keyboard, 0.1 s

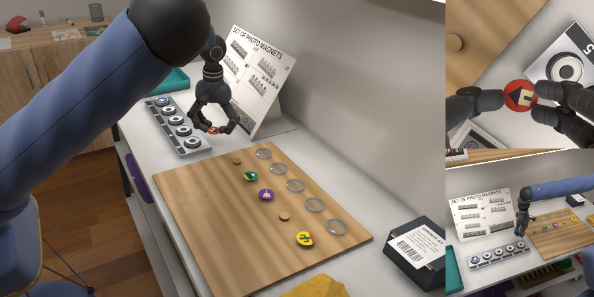R -26 598 953, 0 100 0, -92 0 40, 30, tips 0 -28 159, 15 25 160, -15 24 160. Base. Camera 672, 0 57 82, 100 0 0

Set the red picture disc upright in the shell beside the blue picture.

> a14 f1 w19 q4 x15
